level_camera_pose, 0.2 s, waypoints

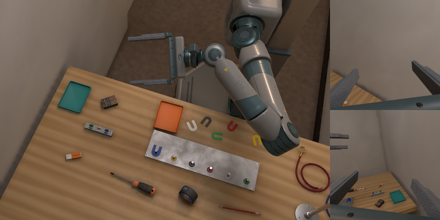R -32 1128 1181, -47 7 -88, -83 31 46, 128. L -18 1009 679, -99 17 -2, -9 -44 89, 128. Camera 1517, 7 89 45, 100 -8 0
R492782545453507412417531546128 L496752420401517498491456589128

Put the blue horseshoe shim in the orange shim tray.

R492770545453507412417531546128 L495740420401517498491456589128
